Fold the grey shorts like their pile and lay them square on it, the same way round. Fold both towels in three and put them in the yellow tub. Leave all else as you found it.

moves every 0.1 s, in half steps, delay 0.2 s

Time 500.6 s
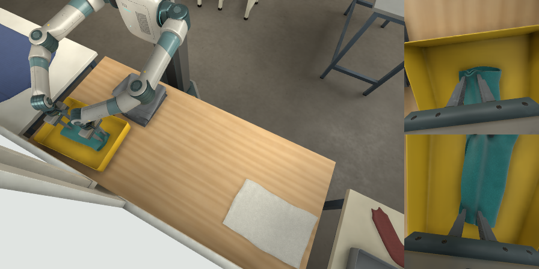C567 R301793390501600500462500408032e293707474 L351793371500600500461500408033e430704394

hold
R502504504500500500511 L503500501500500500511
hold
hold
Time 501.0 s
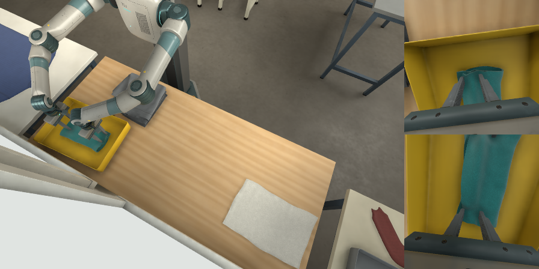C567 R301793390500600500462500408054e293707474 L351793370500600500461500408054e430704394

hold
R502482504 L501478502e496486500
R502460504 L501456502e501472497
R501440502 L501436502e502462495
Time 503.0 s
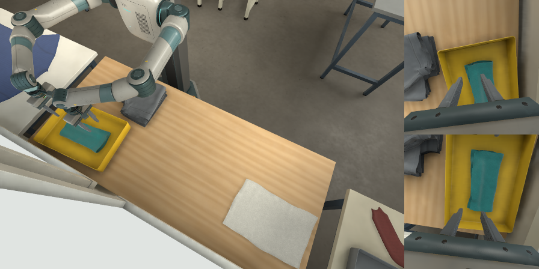C567 R304757397500600500455500411055e285688480 L353757373500600500455500411055e436681390

hold
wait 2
R494524485 L493524488
R485550467500498500500 L485552472500498500500
R477574453e542542461 L477576458
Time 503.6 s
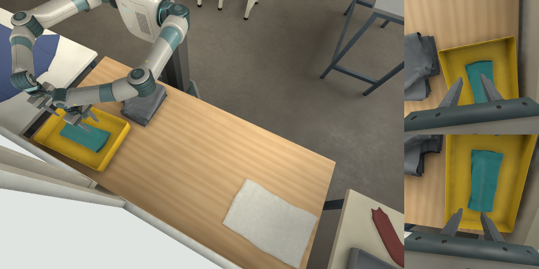C567 R303759396500600500455500411055e285688480 L352759372500600500455500411055e436682390

R474580448498496501500e549544455 L476580452500496500500
R475580450e553542455 L476578452
R476576452498496501500 L476576456498496501500
R476576452 L476576456
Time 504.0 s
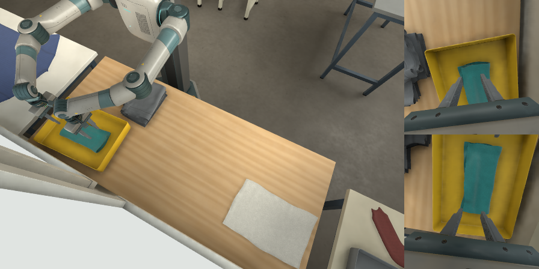C567 R299771388501600501457501410055e292695473 L348771365500600501457501410055e428691393

R477574453498498501500 L477576458498496501500
R485570467 L485570469
R492562486 L494562485
R499554498 L501554497
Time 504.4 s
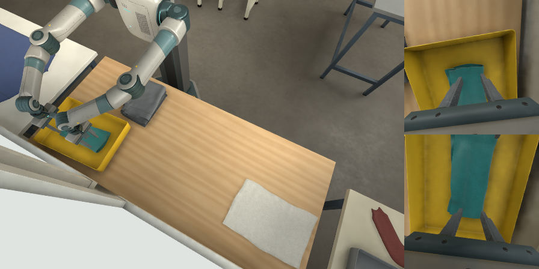C567 R295784380501600501458501409055e304703464 L343784358500600501459501409055e416701400

R502548504 L502548504
R502532504 L504532503
R502516504498498501497
R502504504498498501509 L504502503498500501497
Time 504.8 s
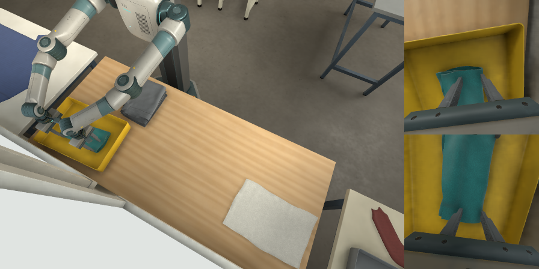C567 R295793379501600500458501409055e308708462 L343794357500600501459501409055e413707403

hold
hold
hold
hold
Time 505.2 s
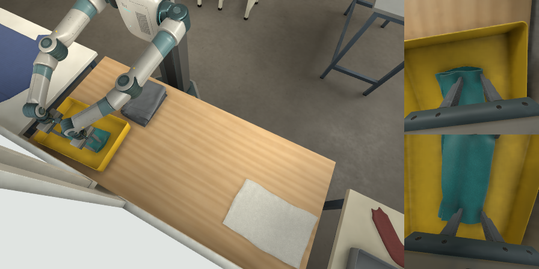C567 R295793379501600500459500409054e308709462 L343794357500600500459500409052e413707403

R503502505501500502490 L502500504500500500493
R503502505501500502490 L503500505500500500490
R504504507500500500490 L503500505500502500490
R504502507498500501490 L506500506500502500490
R504504507498500501490 L506500506498500501492
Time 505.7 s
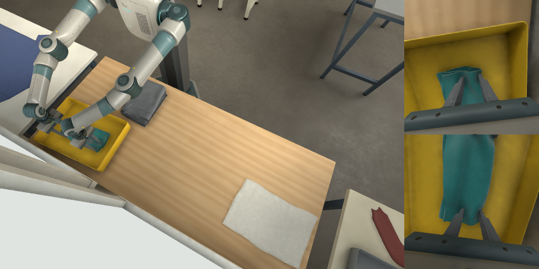C567 R295793379500600501459501409044e308709462 L343794358500600501459501409035e413707403

R504502507498500501490 L506502506498500501490
R505504509500500500490 L506502506498500501490
R505504509500500500490 L506502506500500500490
R505504509500500500490 L506502506500500500490
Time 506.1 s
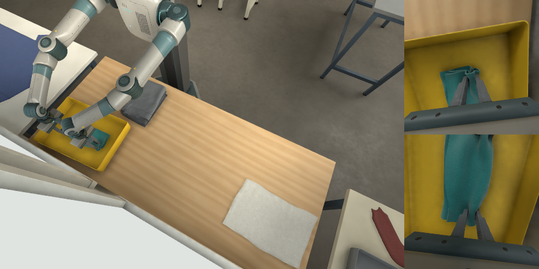C567 R295793380500600500459500409024e306709463 L343794358500600500458500409020e415707402

R504504507500500500492 L506502506502500499491
R505504509500500500492 L507502508500500500492
R504504507500500500494 L507502508500500500493e494498501
R504504507500500500494 L506502506500500500493
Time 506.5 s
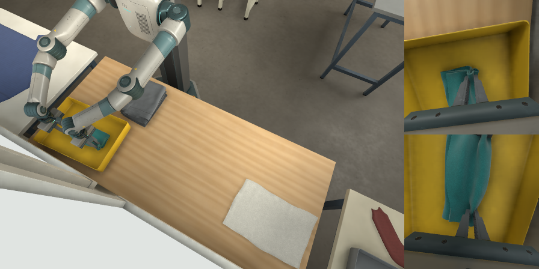C567 R295793380500600500459500409013e305709464 L343794358500600500458500409014e415707402

R504504507500500500494
hold
hold
hold
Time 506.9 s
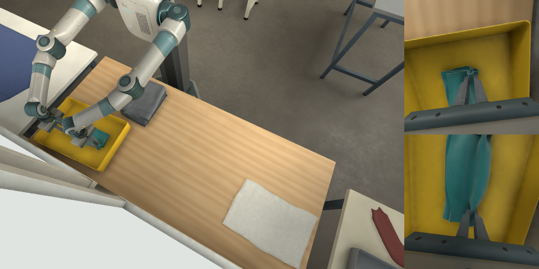C567 R296793381500600499459499409012e304709465 L344794359499600500458500409014e416706401

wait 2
R506482515 L510480515
R510460526 L513458525
R514440534e454464528 L517440532
R515430535e457458526 L518430533
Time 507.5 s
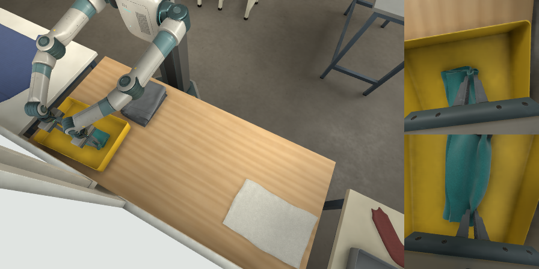C567 R296791382500600499459499409012e301707467 L344791360500600500458500409014e419704399

R516426534 L518428533
R516430534 L518430533
R517440539 L518442538
R519450544 L522450545
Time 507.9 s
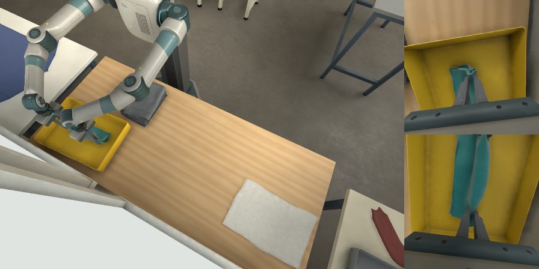C567 R299780388500600499459499409012e292700473 L347780366499600500458499409014e427696394

R522456549 L524458548e532468487
R524458553 L525458550
R524458553 L525460550
R524460553 L524462553
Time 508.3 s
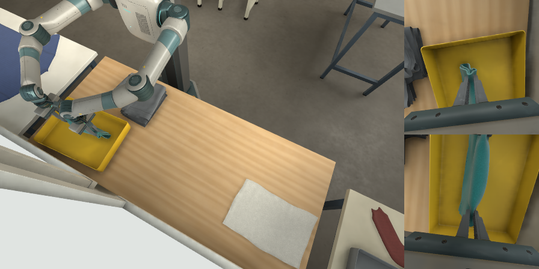C567 R302773394500600499459499409012e286695479 L350773372499600499458499409014e434690391

R523460551 L525462550
R521462548 L524462548
R516472534 L518472533
L511484519
